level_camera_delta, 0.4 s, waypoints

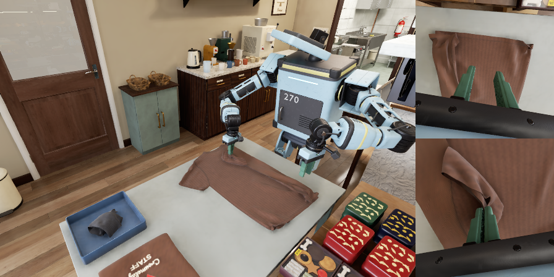R 140 777 1138, -3 100 -3, -75 -4 -66, 2. L 422 629 768, -7 100 -4, -86 -8 -51, 33. Base. Camera 1649, 0 51 86, 100 0 0

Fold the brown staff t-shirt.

R479500478502500498499 L500500500 B500500500
